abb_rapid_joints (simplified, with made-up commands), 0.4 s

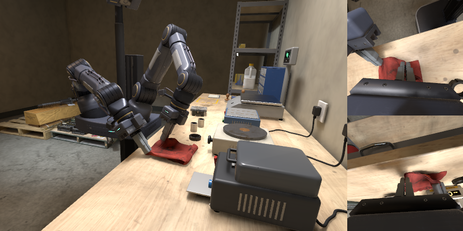R joints -44 84 17 35 -6 48 -37, 471 406 26, 2 62 -78, -99 10 5, 2. L joints 45 18 5 93 3 65 28, 383 439 43, 10 -36 -93, -93 30 -21, 3. Torso joints 497. Camera 1036 672 321, -92 -28 -27, -30 95 3
T_ROB_R: MoveAbsJ [-43.7,84.1,16.8,34.9,-5.8,47.6,-36.5], v10, fine, tool0;
T_ROB_R: g_MoveTo 1.8;
T_ROB_L: MoveAbsJ [45.3,18.3,5.4,93.4,3.1,64.7,27.7], v10, fine, tool0;
T_ROB_L: g_MoveTo 3.4;
Set_torso [496.8];

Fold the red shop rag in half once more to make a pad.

T_ROB_R: MoveAbsJ [-47.7,76.0,11.8,41.0,-4.2,44.8,-17.1], v200, fine, tool0;
T_ROB_R: g_MoveTo 1.2;
T_ROB_L: MoveAbsJ [46.4,15.3,6.8,86.6,2.5,73.9,16.6], v150, fine, tool0;
T_ROB_L: g_MoveTo 2.5;
